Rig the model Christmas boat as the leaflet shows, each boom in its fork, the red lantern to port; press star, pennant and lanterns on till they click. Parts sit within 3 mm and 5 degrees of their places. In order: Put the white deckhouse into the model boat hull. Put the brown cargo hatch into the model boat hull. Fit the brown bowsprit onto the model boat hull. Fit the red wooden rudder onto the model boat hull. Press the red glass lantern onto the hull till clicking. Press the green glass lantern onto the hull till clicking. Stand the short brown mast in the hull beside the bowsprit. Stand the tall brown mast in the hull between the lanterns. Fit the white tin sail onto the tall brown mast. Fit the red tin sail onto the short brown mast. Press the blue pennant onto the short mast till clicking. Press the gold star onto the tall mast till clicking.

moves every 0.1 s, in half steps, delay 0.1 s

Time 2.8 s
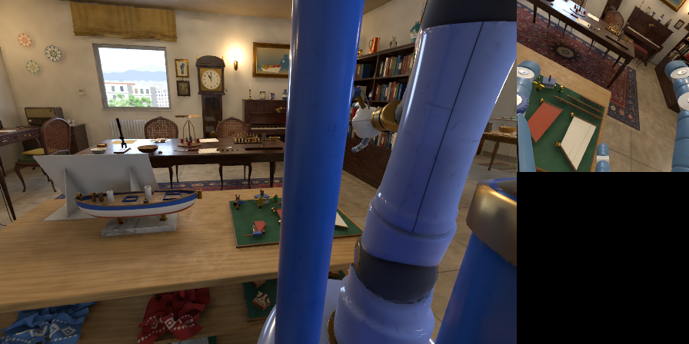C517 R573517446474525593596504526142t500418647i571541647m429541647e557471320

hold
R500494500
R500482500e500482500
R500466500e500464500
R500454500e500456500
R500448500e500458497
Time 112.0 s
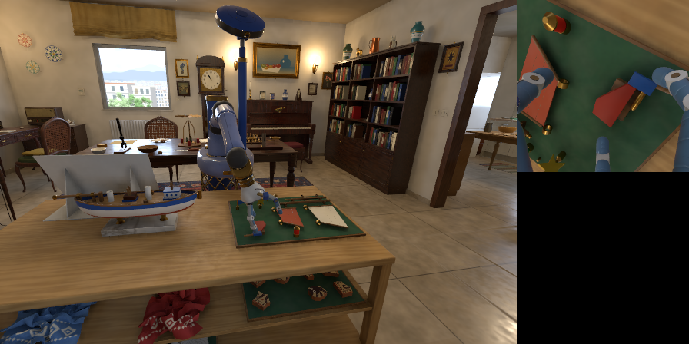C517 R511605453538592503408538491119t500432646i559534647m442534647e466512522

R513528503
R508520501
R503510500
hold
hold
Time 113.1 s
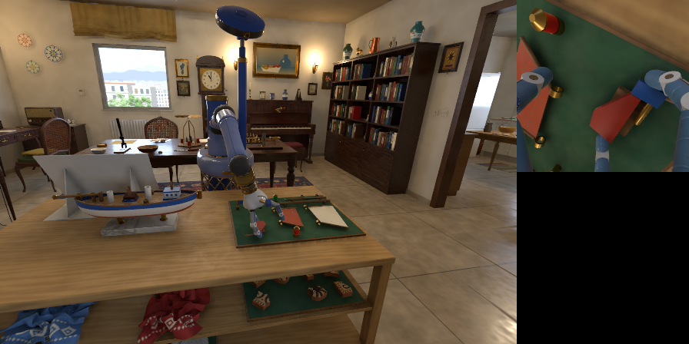C517 R514610454538592503408538491109t500431646i552529646m448529646e467517521

Ri485496500m514495499
Ri482496499m517496499
Ri479496500m519498500
Ri477497499m521500500
hold
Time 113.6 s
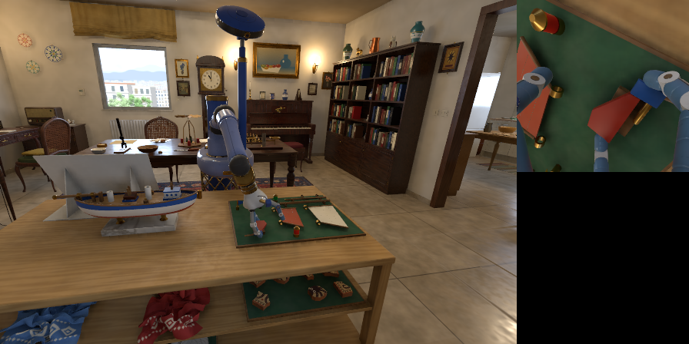C517 R514610454538592503408538491107t500431646i551527646m449527646e467517521

hold
R500474500
R500450500498500501500
R486440509488498510500
R471444518474494519500
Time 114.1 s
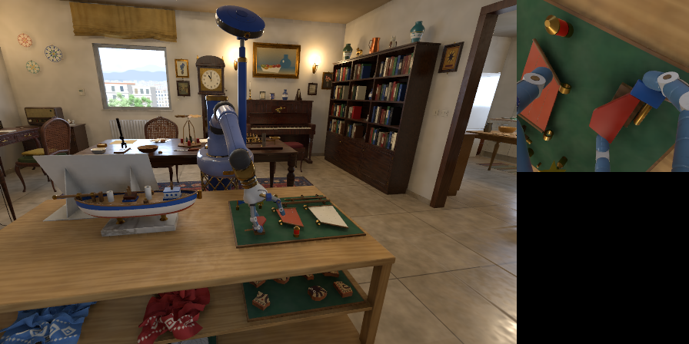C517 R513602454535594500407535489108t500431646i551528646m448529647e467508524

R458454524464488522500
R450466528458482524500
R447472530454478522500
R446474532453474518500
R441476533452474514500
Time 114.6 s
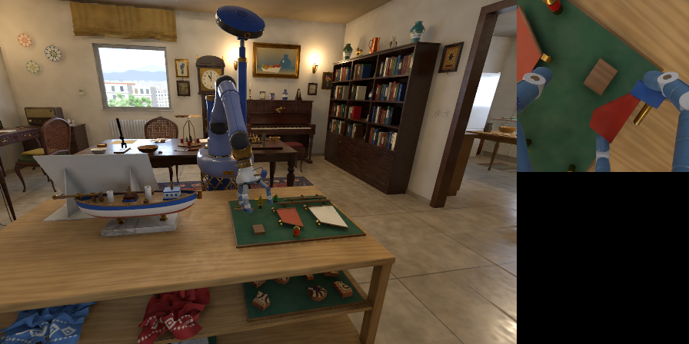C517 R499593460521592466407508464108t500431646i551528646m448530647e465482540

R439480532454474510500
R435480535454474504500
R434480533453474497500e372484511
R434478530456478487500e360502509
R437478531459482479500
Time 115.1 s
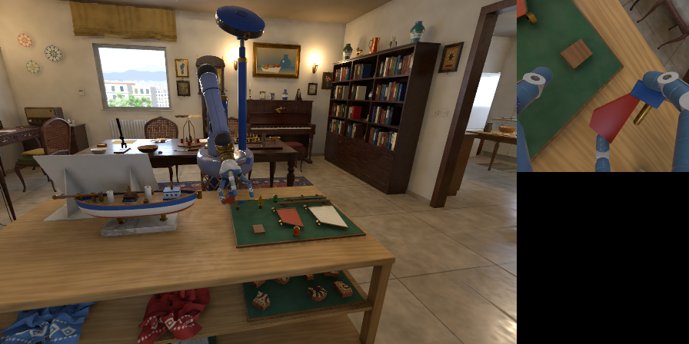C517 R483587467529573438416488446108t500431646i550528646m448530647e446474545

R439478529462486472500
R442480527464490465500
R446484526467496460500
R449488523469498458500
R452492521470500457500
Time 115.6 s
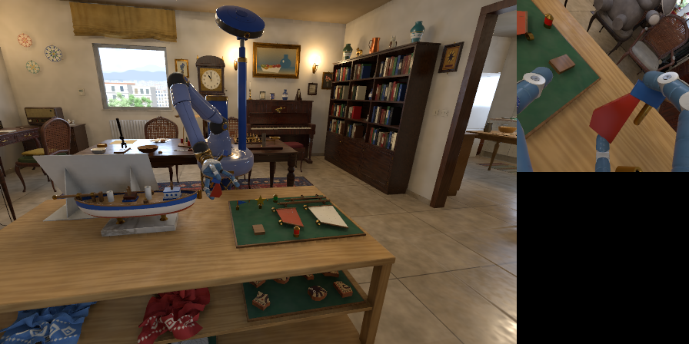C517 R468580475550538422418492443108t500431646i550528646m448530647e411483548

R456496518472504456500
R463502515474504459500
R469510513478504467500
R479520509485504479500
R490526503491502486500
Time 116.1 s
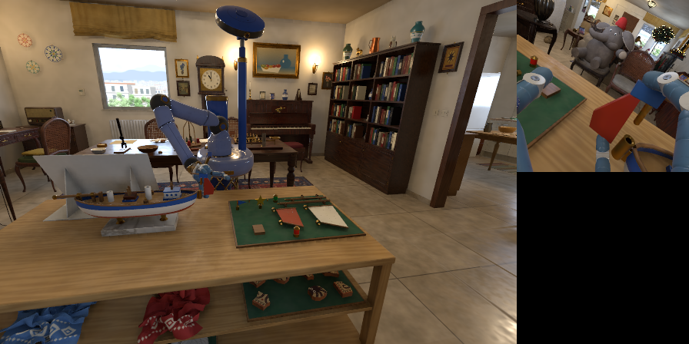C517 R458580479554500416416508446108t500431646i550528646m448530647e386511551

R496520501
hold
hold
hold
hold
hold
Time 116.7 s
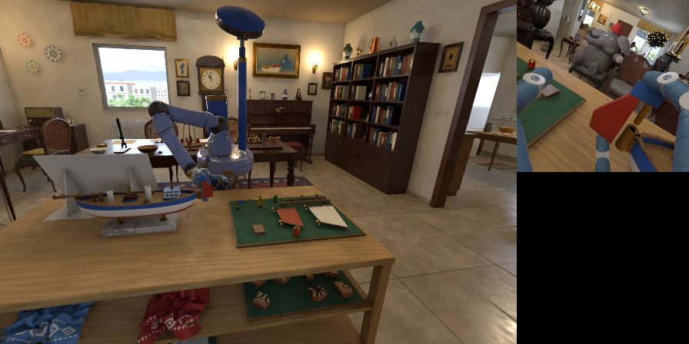C517 R457582480554497416416509446108t500431646i550528646m448530647e384515550

hold
R502500499
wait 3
R498502501499496498500
R496504501499492498500
R493508501500488497500
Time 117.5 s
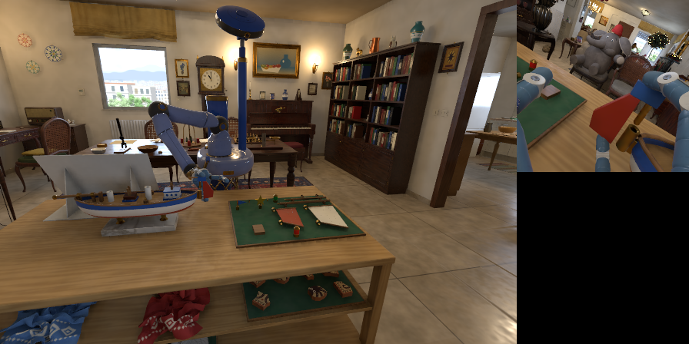C517 R457583480556496417418510444108t500431646i550528646m448530647e384516550

R493510501
R496512501500494500500
R500512500
R500510500
R500510500
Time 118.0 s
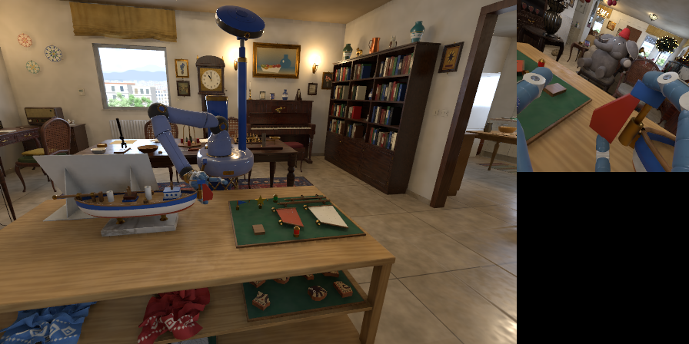C517 R457586480560496420421510440108t500431646i550528646m448530647e384518550

R500512500
R500512500
R500510500
R500510500
R500512500
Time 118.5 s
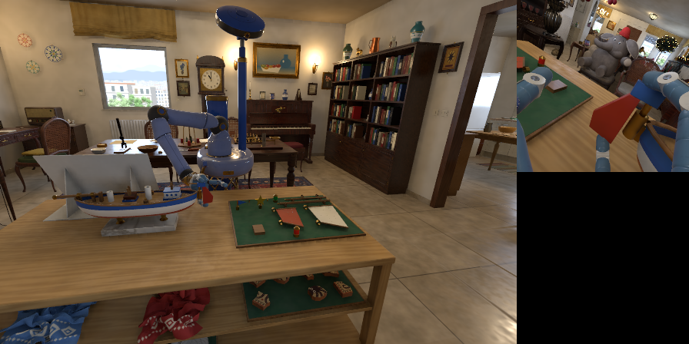C517 R457588480560496420421510440108t500431646i550528646m448530647e383520549

R501512502
R501510502
R500510500
R500510500
R500506500
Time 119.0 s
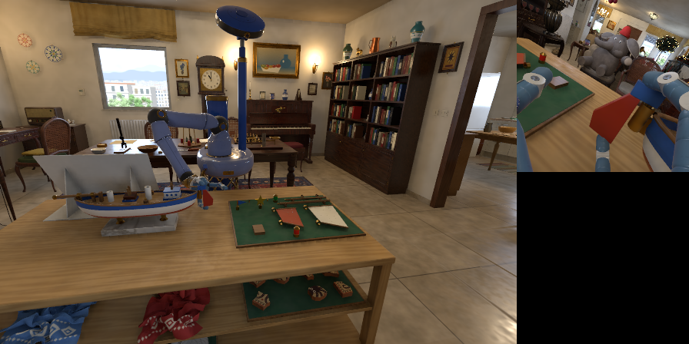C517 R457592480560496420421510440108t500431646i551528646m448530647e383524549

hold
Ri496500500m505497500
Ri494501500m507495499
Ri505505501m495502501
Ri506506500m492506500
Ri508507500m492509500
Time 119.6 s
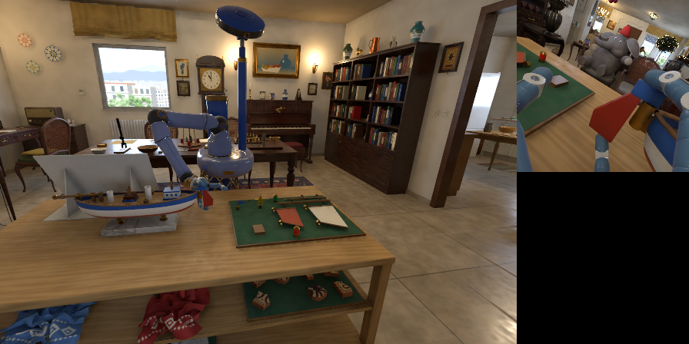C517 R457592480560496420421510440110t500431646i553529647m448528646e383524548

Ri507504499m493506499
Ri503501500m497502500
Ri500499500m499499500
Rm501498500
hold
Ri499500500
